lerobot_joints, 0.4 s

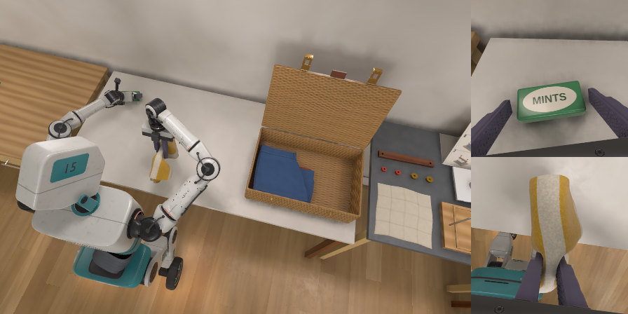R joints 114 35 -84 92 -53 115 69, 371 -163 266, -28 1 -96, -3 -100 0, 20. L joints 93 13 -120 40 -98 44 53, 796 232 35, 64 14 -76, 21 -98 0, 128. Torso joints 256. Base. Camera -125 -568 1412, 43 7 -90, 21 -98 3
{"right_j1.pos": 114.3, "right_j2.pos": 35.3, "right_j3.pos": -84.0, "right_j4.pos": 91.9, "right_j5.pos": -52.6, "right_j6.pos": 115.2, "right_j7.pos": 69.0, "right_grip.pos": 16, "left_j1.pos": 93.0, "left_j2.pos": 12.5, "left_j3.pos": -120.5, "left_j4.pos": 39.8, "left_j5.pos": -97.5, "left_j6.pos": 43.5, "left_j7.pos": 53.2, "left_grip.pos": 100, "t1.pos": 256.4, "forward.pos": 0.0, "left.pos": 0.0, "turn_left.pos": 0.0}

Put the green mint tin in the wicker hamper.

{"right_j1.pos": 114.3, "right_j2.pos": 35.2, "right_j3.pos": -84.0, "right_j4.pos": 91.8, "right_j5.pos": -52.6, "right_j6.pos": 115.3, "right_j7.pos": 68.8, "right_grip.pos": 14, "left_j1.pos": 89.1, "left_j2.pos": 9.2, "left_j3.pos": -118.6, "left_j4.pos": 30.8, "left_j5.pos": -95.3, "left_j6.pos": 42.2, "left_j7.pos": 47.5, "left_grip.pos": 100, "t1.pos": 256.5, "forward.pos": 0.0, "left.pos": 0.0, "turn_left.pos": 0.0}
